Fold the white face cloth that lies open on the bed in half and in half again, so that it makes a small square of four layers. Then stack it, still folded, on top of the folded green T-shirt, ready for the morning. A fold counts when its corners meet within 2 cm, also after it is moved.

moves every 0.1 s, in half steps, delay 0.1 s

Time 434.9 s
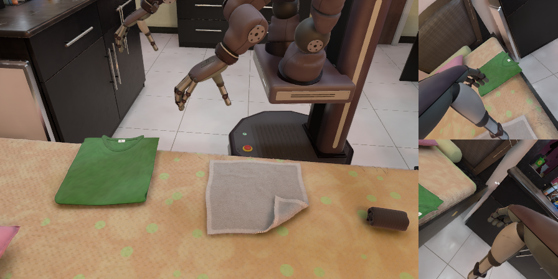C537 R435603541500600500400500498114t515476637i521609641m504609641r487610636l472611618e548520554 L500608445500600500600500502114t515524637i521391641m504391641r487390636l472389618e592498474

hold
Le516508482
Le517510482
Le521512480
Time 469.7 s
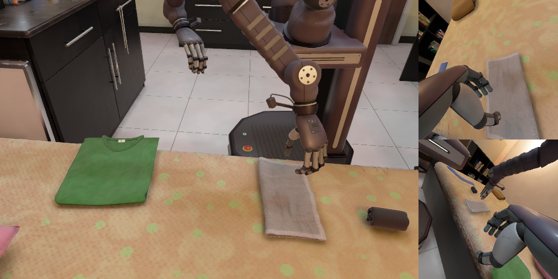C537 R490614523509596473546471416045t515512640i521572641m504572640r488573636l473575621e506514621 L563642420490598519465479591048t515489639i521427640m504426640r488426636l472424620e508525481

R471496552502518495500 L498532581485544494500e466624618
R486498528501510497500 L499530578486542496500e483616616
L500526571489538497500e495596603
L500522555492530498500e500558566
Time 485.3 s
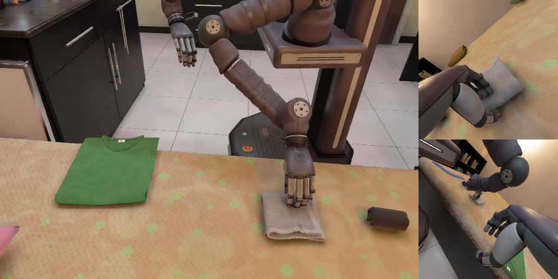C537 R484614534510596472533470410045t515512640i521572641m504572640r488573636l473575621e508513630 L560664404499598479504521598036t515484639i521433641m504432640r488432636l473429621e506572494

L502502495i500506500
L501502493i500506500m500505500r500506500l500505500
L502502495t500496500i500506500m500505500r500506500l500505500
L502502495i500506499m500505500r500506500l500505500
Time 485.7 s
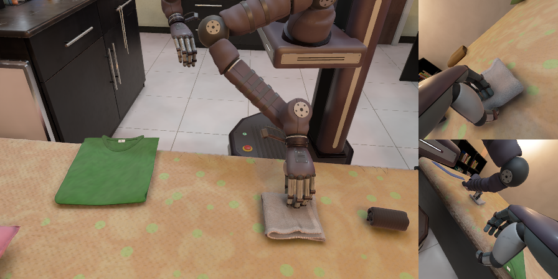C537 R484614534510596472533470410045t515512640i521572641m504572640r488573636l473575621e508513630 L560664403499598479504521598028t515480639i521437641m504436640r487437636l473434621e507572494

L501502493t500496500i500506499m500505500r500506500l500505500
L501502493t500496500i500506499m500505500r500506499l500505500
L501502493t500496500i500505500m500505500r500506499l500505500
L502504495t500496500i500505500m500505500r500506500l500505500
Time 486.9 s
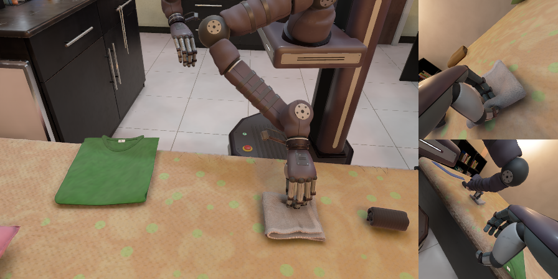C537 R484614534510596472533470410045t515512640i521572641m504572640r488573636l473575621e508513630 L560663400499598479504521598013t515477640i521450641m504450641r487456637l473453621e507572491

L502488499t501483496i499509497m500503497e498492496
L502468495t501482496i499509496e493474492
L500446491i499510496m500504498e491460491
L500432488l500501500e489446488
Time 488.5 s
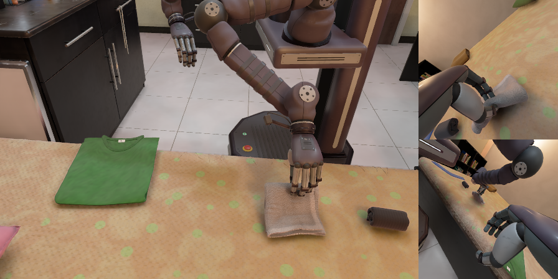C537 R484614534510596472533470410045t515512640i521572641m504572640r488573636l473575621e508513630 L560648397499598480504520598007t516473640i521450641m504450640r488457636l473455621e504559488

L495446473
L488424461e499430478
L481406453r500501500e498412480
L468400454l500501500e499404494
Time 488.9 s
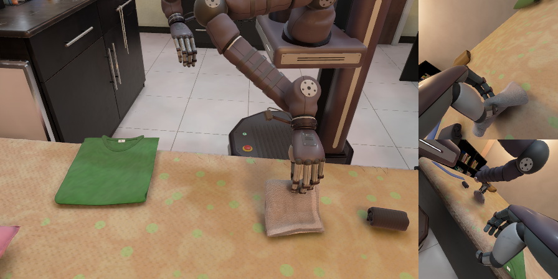C537 R484614534510596472533470410045t515512640i521572641m504572640r488573636l473575621e508513630 L559640393499598480504520598007t516473640i521450641m504450640r488457636l473455621e504552486

L443406467m500505499e500402516
L426424486501504502500e497420536
L424452503499516503500m500505498e494454540
L426476515496528502500i498511496e493488538
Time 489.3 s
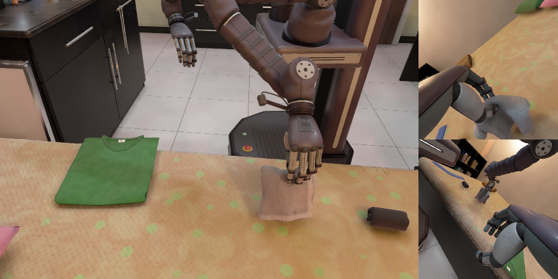C537 R484614534510596472533470410045t515512640i521572641m504572640r488573636l473575621e508513630 L550625387499598480505520598007t516473640i521450641m504451641r488458636l473455621e504536487

L414492526496536505500e488500545
L392498536496538505500e489508559
L377500542496536505500e488504570
L370500546496536505500e490504574
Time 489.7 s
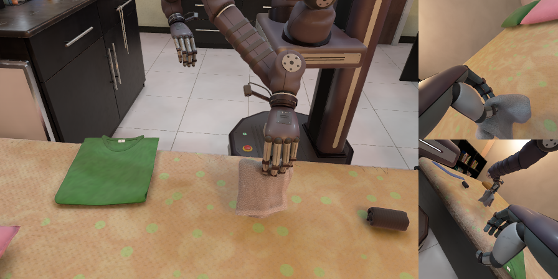C537 R484614534510596472533470410045t515512640i521572641m504572640r488573636l473575621e508513630 L535622390494598479521522595007t516473640i521451642m504451641r488458636l473456621e503535495

L368500547496536505500e495504566
L368500547497536504500e496502564
L368500547497536504500e498502558
L366498546497536504500e500502550
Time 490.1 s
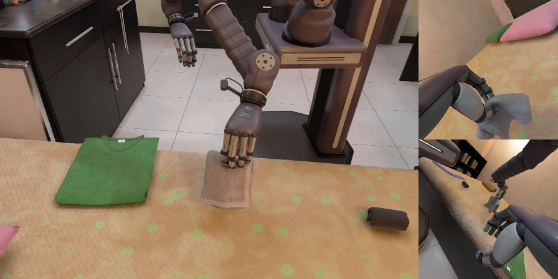C537 R484614534510596472533470410045t515512640i521572641m504572640r488573636l473575621e508513630 L513623398487597479540525588006t516472640i521451642m504451640r488458636l473456621e501535506

L367498545496536505500e501504543
L367500545496536505500e500506538
L368500547496536505500e501510536
L368500547497536506500e502512524
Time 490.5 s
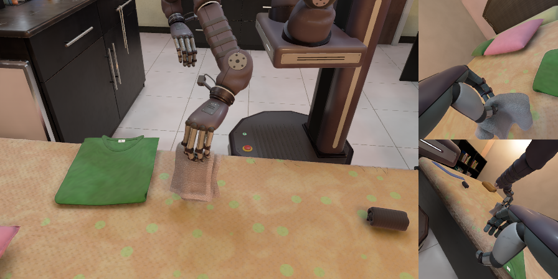C537 R484614534510596472533470410045t515512640i521572641m504572640r488573636l473575621e508512630 L490623405481596480557527577006t516472640i521451642m504452640r488458636l473456621e501536514

L367500545497536506500e501512518
L367498545496536505500e500514513
L366500546497536504500e499516507
L366500546497534504500e499518503
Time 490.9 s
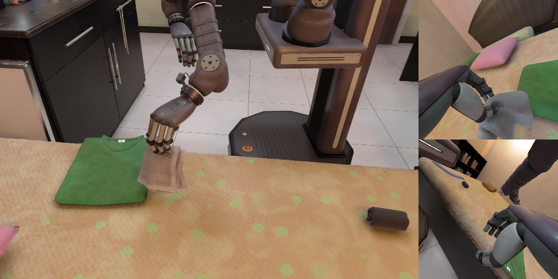C537 R484614534510596472533470410045t515512640i521572641m504572640r488573636l473575621e508512630 L467623413475595483571530563006t517472640i521450642m504452640r488458636l473456621e502538518

L367498545496534505500e499520494
L369498544496534505500e498518488
L369498544496536505500e497522479
L366498543497536506500t499484495e495524471
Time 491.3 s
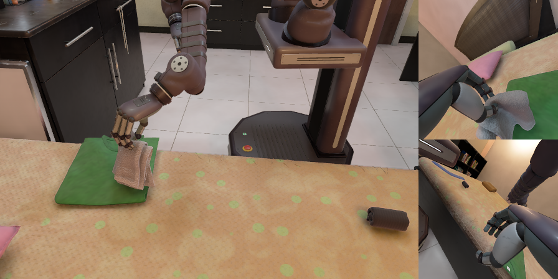C537 R484614534510596472533470410045t515512640i521572641m504572640r488573636l473575621e508513630 L443624421470594486582533547006t517472640i521450642m504452640r488458636l473456621e501540518

L366500543497536506500e495530462
L366498543497536506500e498532454
L369500544496536505500t499485496e498540446
L369500544496536505500e501546436
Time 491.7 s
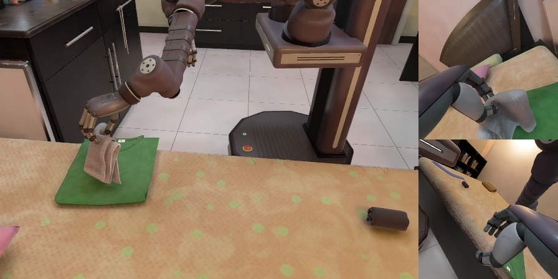C537 R484614534510596472533470410045t515512640i521572641m504572640r488573636l473575621e508512630 L420624428465593492589536528005t518471640i521450642m504452640r488458636l473456621e501544512

L371498543496534505500e504552423
L389500538497530504500
L429508529499524503500
L479516520498516501500
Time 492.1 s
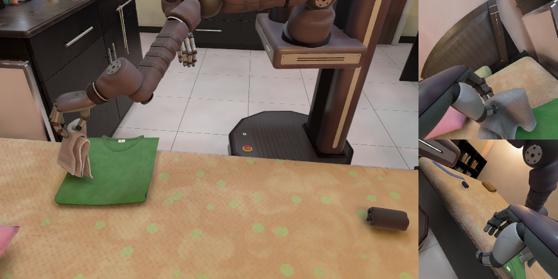C537 R484614534510596472533470410045t515512640i521572641m504572640r488573636l473575621e508513630 L398624436463593497592537509005t518471640i521450642m504452640r488458636l473456621e501552501

L526524511499510498500
L556530506500504496500
L573534504501502493500
L577536504500500491500e495500537
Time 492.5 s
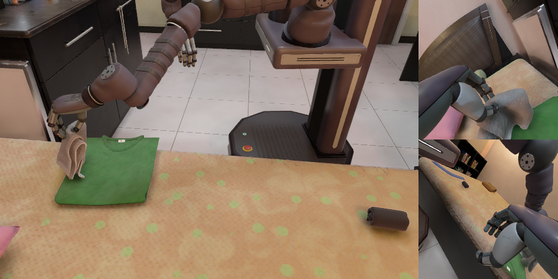C537 R484614534510596472533470410045t515512640i521572641m504572640r488573636l473575621e508513630 L398628438464593499593536502005t518471640i521450642m504452640r488458636l473456621e502554499

L576540502501500490500
L573544501500500488500
L572550502500500488500
L570554503500500487500
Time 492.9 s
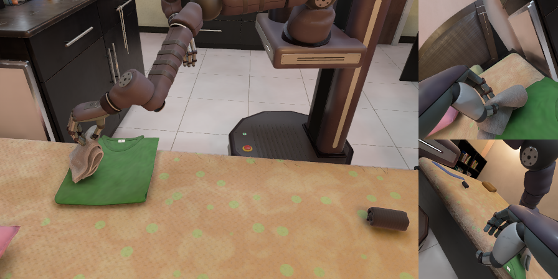C537 R484614534510596472533470410045t515512640i521572641m504572640r488573636l473575621e508513630 L411635439468595499595532502005t518472640i521450642m504452640r488458636l473456621e501554505

L567556502500500484500e501518511
L564556501500500484500e502520508
L560552502500500487500e502524508
L556546502500500491500e503524510
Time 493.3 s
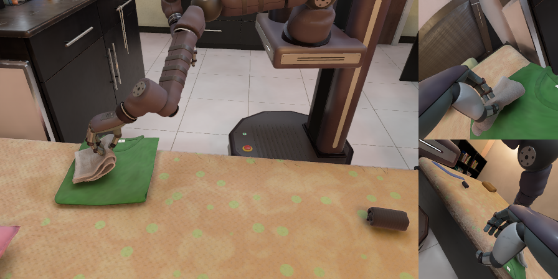C537 R484614534510596472533470410045t515512640i521572641m504572640r488573636l473575621e508513630 L422645439476597499597524502005t518472640i521450642m504452640r488458636l473456621e501556508

L554540503
L550534500501500497500
L544528501
L532518501
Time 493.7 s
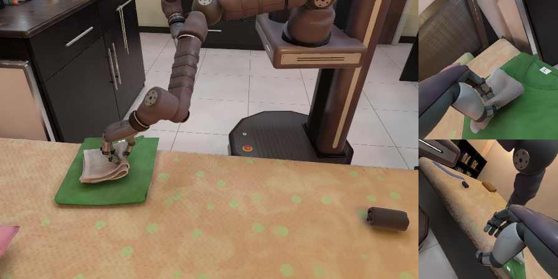C537 R484614534510596472533470410045t515512640i521572641m504572640r488573636l473575621e508513630 L432653439480598499598520502005t518472640i521450642m504453640r488458636l473456621e502559510

L519510501
hold
hold
hold
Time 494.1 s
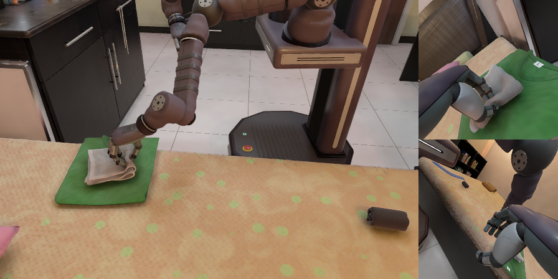C537 R484614534510596472533470410045t515512640i521572641m504572640r488573636l473575621e508513630 L435655439480598499598520502005t518472640i521450642m504453640r488458636l473456621e502560510

Lt498486496i500510496m500502499r500499500l500498500
Lt497496498i500499498m500493500r499490501l499489501
Lt497509500i500485499m500481501r499481501l499478501
Lt497516500i499478499m500483500r499477500l500476500
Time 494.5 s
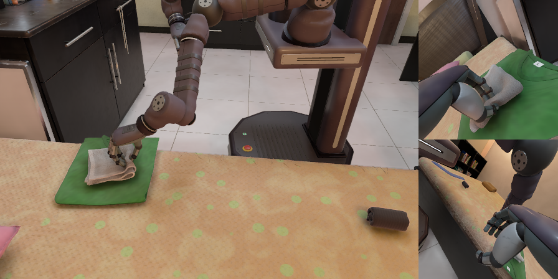C537 R484614534510596472533470410045t515512640i521572641m504572640r488573636l473575621e508513630 L436656439480598500598520502007t518472640i522450642m504451640r487455636l472452621e502560510

Lt498517500i500480499m500483500r501484499l501484499
Li500490499m500491500r501489499l501491499
Lt500503500r501493500l500495499
Li500501500r500495500l500496500
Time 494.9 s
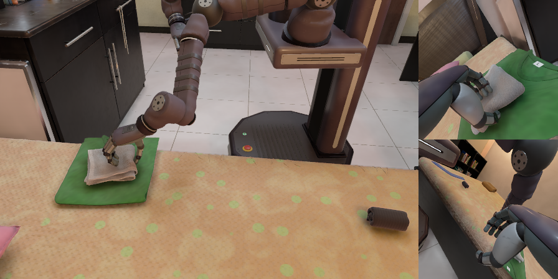C537 R484614534510596472533470410045t515512640i521572641m504572640r488573636l473575621e508513630 L436656439480598500598520502045t515489640i521427640m504429640r488432636l473428621e502560510

Lt500499500l500498500
hold
hold
L512494500
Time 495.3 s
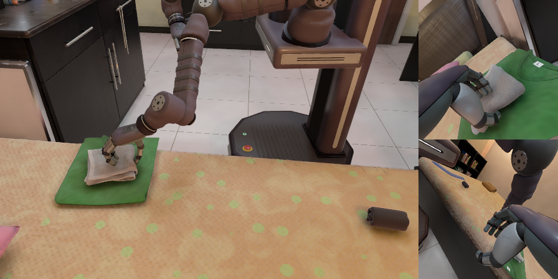C537 R484614534510596472533470410045t515512640i521572641m504572640r488573636l473575621e508513630 L436656439480598500598520502045t515488640i521428640m504428640r488427636l473425621e502560510

L523488501
L532472501
L534454495e497476515
L529430486e496464514
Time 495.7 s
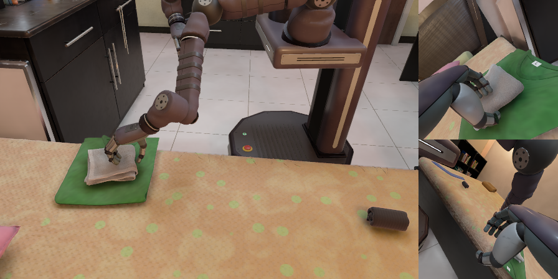C537 R484614534510596472533470410045t515512640i521572641m504572640r488573636l473575621e508513630 L438654439480598499598520502045t515488640i521428640m504428640r488427636l473425621e502559511

L523414471e495454498
L513418440501502497500e495460462
L504430411500506496500e499470428
L500448382501508493500e505490388
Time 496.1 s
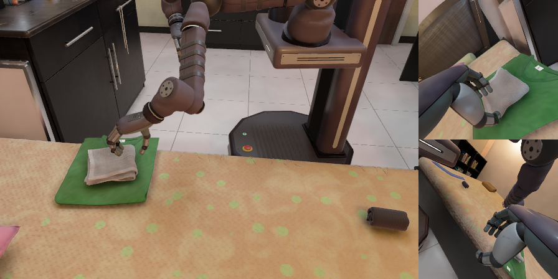C537 R484614534510596472533470410045t515512640i521572641m504572640r488573636l473575621e508513630 L442642435480598499598520502045t515488640i521428640m504428640r488427636l473425621e501552511

L495460366500508491500e514500367
L493466358500508491500e526510356
L492468359500508491500e539520349
L493470370499508494500
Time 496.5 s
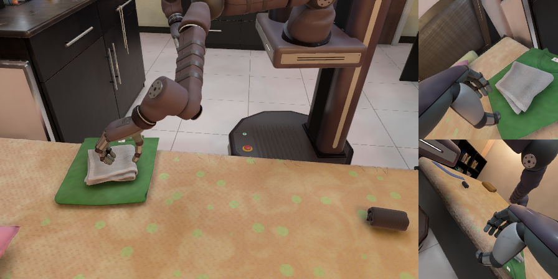C537 R484614534510596472533470410045t515512640i521572641m504572640r488573636l473575621e508512630 L442635414486599500599514497045t515488640i521428640m504428640r488427636l473425621e503551491

L495472387500506496500
L498478417499504498500
L499484444499504498500
L499490473
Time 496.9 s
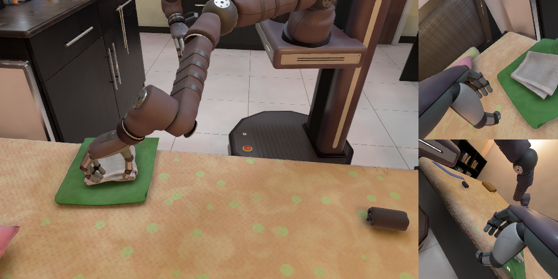C537 R484614534510596472533470410045t515512640i521572641m504572640r488573636l473575621e508513630 L441631394490599501599510493045t515488640i521428640m504428640r488427636l473425621e511554468

L500494488
hold
hold
hold
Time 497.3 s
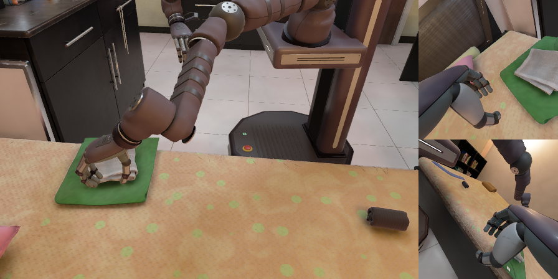C537 R484614534510596472533470410045t515512640i521572641m504572640r488573636l473575621e508513630 L441630390490600501599510492045t515488640i521428640m504428640r488427636l473425621e515555463

hold
Le502494499
Le502480492
Le505466488
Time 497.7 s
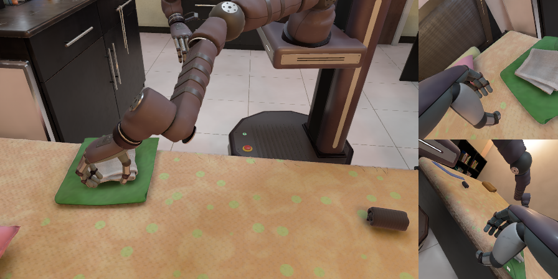C537 R484614534510596472533470410045t515512640i521572641m504572640r488573636l473575621e508513630 L441630390490600501599510492045t515488640i521428640m504428640r488427636l473425621e515555463

Le508458482
Le509464484
Le513464482
L500498504500496500500
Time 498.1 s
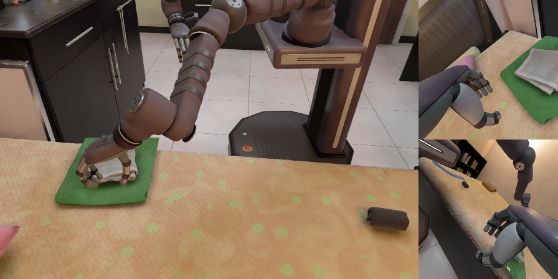C537 R484614534510596472533470410045t515512640i521572641m504572640r488573636l473575621e508513630 L441630390490599501599510492045t515488640i521428640m504428640r488427636l473425621e515549460

L499498503498492501500
L496502505498484501500
L489504506499474503500
L488508507499464503500
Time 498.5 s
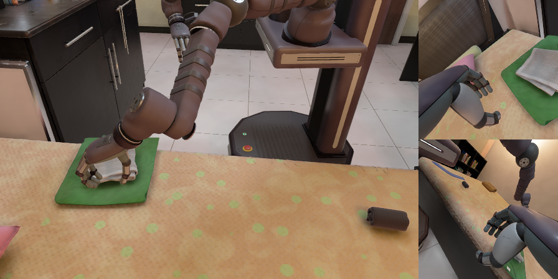C537 R484614534510596472533470410045t515512640i521572641m504572640r488573636l473575621e508512630 L440630390490599500599510496045t515488640i521428640m504428640r488427636l473425621e515545460

L485510506497458504500
L484510509496454502500
L484512509496452502500
L484512509496452502500
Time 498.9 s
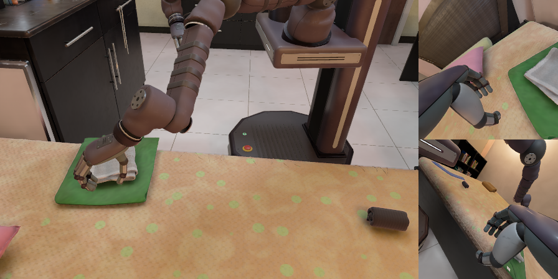C537 R484614534510596472533470410045t515512640i521572641m504572640r488573636l473575621e508512630 L437632390488599497598512518045t515488640i521428640m504428640r488427636l473425621e511542467

L483512507497452504500
L481512508497452504500
L481512508497452504500
L481510508495452503500
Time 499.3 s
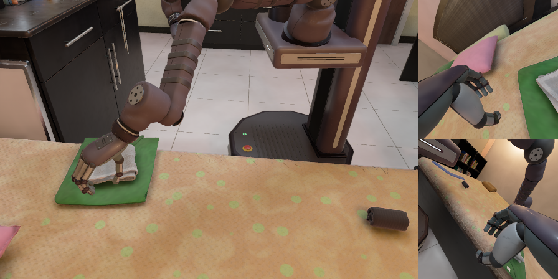C537 R484614534510596472533470410045t515512640i521572641m504572640r488573636l473575621e508512630 L434635391488599493588514545045t515488640i521428640m504428640r488427636l473425621e508541475

L481510508495452503500
L481512511496454502500
L481512508497454504500
L481510508497452504500
